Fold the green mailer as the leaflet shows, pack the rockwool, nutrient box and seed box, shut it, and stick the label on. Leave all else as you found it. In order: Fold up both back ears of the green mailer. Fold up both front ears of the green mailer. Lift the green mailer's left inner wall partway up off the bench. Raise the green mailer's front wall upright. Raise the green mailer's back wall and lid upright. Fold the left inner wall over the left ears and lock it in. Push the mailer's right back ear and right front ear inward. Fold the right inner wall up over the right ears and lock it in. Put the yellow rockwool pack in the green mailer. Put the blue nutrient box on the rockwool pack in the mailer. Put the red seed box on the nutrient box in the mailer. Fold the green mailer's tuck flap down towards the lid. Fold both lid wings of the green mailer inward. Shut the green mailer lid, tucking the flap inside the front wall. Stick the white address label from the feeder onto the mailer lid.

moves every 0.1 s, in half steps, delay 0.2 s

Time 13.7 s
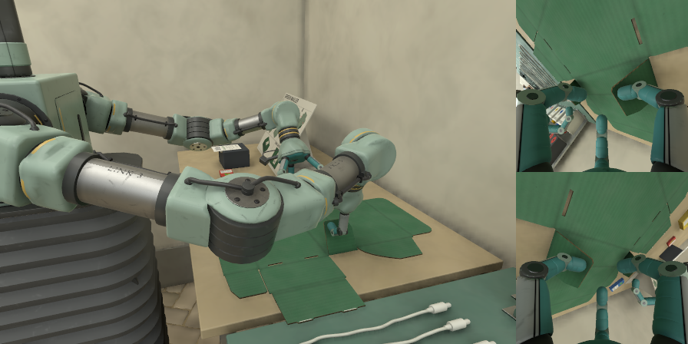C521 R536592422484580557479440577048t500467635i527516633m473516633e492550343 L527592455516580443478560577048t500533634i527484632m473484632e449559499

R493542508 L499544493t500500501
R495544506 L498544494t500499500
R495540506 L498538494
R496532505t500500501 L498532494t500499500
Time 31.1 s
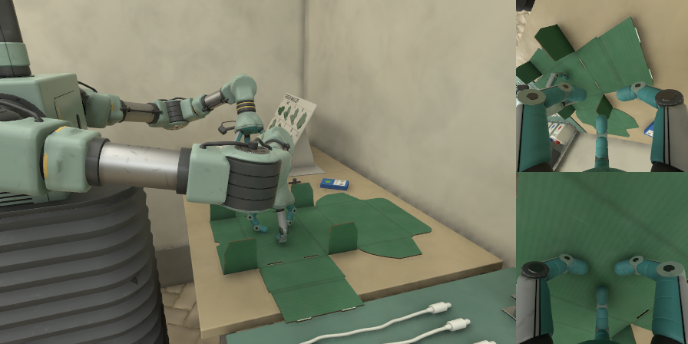C521 R508611433501600500474501597041t500470631i524514631m476514631e493545364 L492582493511592462476540589047t500531633i527484632m473484632e420549534

L498584504518500504500
L501568494514500505500
L501546494510500503500
L501524494
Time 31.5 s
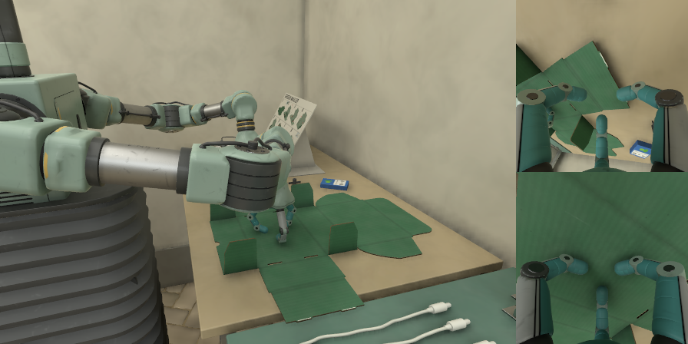C521 R508611433500600500474500597041t500470631i524514631m476514631e493545364 L490599499507596474475527593047t500531633i527484632m473484632e419554533

L499508496
hold
hold
hold
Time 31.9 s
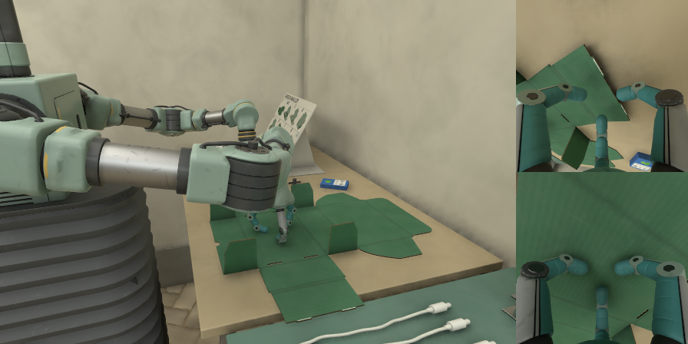C521 R508611433500600500474501597041t500470631i524514631m476514631e493545364 L490604498506597477475524594047t500531633i527484632m473484632e420556532

L501516494493500498500e497526492
L503532488486500495500
L504534479484500495500
L506516475486500495500
L506488472481500495500
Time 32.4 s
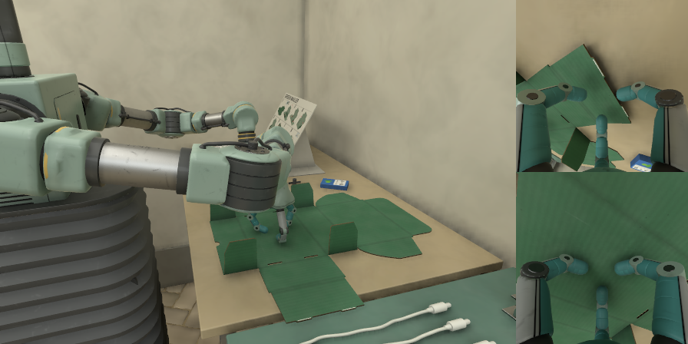C521 R508611433501600500474500597041t500470631i524514631m476514631e493545364 L491607497508596472475529592047t500531633i527484632m473484632e419560531

L506468472474500492500
L504442476464500490500
L504422479463500488500
L504408476464500490500
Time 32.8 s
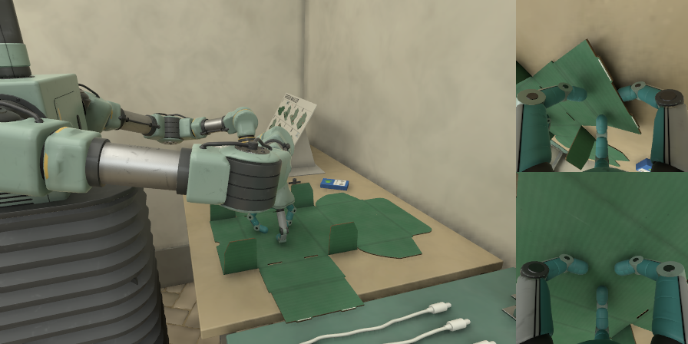C521 R508611433500600500474500597041t500470631i524514631m476514631e493545364 L492606492511591461476541588047t500531633i527484632m473484632e417563531

L507406469467500490500
L508408458474500492500
L512412447481500495500t500499499
L517418437
